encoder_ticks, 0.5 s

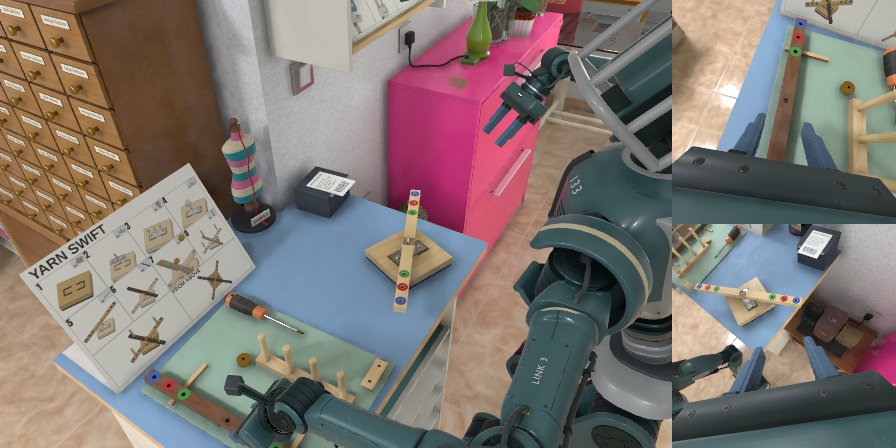R joints 63 85 -48 127 -75 64 -13, 401 -247 238, 38 52 -77, 81 -59 0, 55. L joints 96 103 -113 98 -100 33 9, 414 596 72, 63 10 -77, 16 -99 0, 50. Torso joints 361. Base. Camera -50 834 909, 52 -57 -64, -77 -64 -6
2761,3016,1496,3498,1197,2771,1905,55,3136,3219,759,3164,912,2425,2147,50,361,0,0,2048

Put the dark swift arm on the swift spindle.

2761,3016,1496,3498,1197,2771,1905,55,3097,3153,704,3103,916,2336,2172,50,361,0,0,2048
